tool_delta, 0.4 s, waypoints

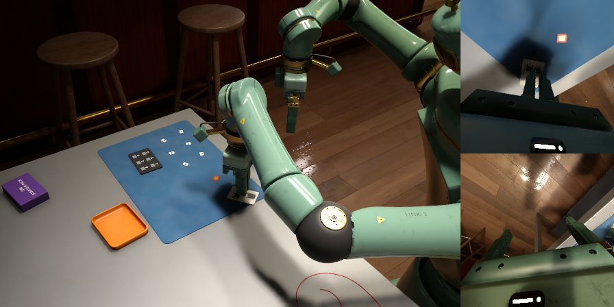R 147 567 905, 0 100 0, -12 0 -99, 110. L 28 628 711, 2 100 -1, 35 1 94, 8. Camera 645, 0 60 80, 100 0 0

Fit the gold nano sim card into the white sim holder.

R500500500 L500500501500500500505
